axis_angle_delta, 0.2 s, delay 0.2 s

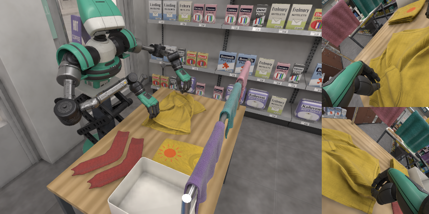R 477 -121 65, 1 0 -100, 100 0 1, 0, tips 17 43 121, 21 58 124, 4 58 124, -12 56 122, -28 58 109. L 534 171 80, -1 0 -100, -93 36 1, 0, tips 14 -39 125, 22 -55 126, 4 -54 125, -13 -55 122, -28 -56 109. Base. Camera 919 -850 666, -39 74 -55, 89 46 -2

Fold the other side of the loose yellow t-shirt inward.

right thumb: 0.0 0.0 0.0; index: 0.0 -0.1 0.0; middle: 0.0 0.0 0.0; ring: 0.0 0.0 0.0; little: 0.0 0.0 0.0
left position: 1.3 -0.3 -1.7; rotation: 0.01 0.03 -1.00 2.5; gripper: 1.0; thumb: 0.1 0.7 0.0; index: -0.1 -0.6 -0.1; middle: 0.0 -0.6 0.0; ring: 0.0 -0.7 0.0; little: 0.0 -0.7 0.0
